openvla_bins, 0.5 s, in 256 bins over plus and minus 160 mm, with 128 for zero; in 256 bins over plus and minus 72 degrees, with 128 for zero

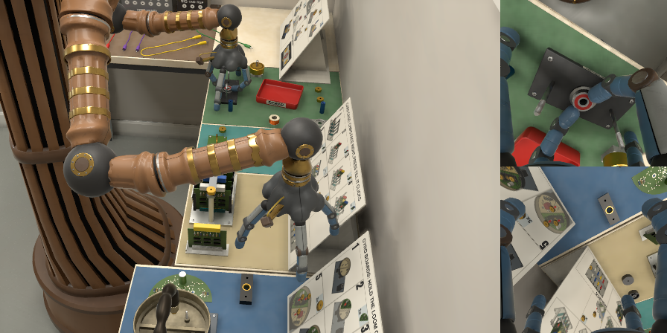R 85 156 1264, -5 74 67, -21 -66 72, 195, tips 0 -110 179, 109 0 179, 0 109 179, -109 0 179. L -79 -279 2024, -4 74 67, -95 -23 20, 24, tips 0 22 162, 116 0 177, 1 -21 162, -116 0 177. Base. Camera 1973, 5 -74 -67

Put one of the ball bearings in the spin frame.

128 128 128 128 128 128 255 128 128 128 128 128 128 128 128 128 128 128 128 128 128 128 128 128 128 42 128 137 131 130 128 127 128 118 131 126 128 127 128 128 128
